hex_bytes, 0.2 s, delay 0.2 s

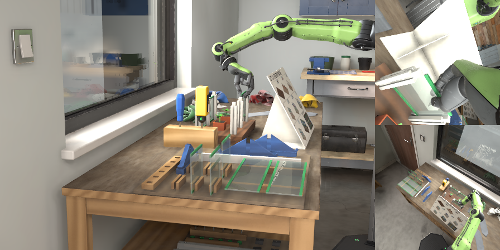R 238 291 2150, -4 87 -49, 98 -6 -19, 0, tips 15 38 124, 23 54 125, 6 53 125, -10 41 59. Base. Camera 451, 0 19 98, 100 0 0

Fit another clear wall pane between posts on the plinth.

8317FA852800800800FE7800800800800800800800800800800800800800800800
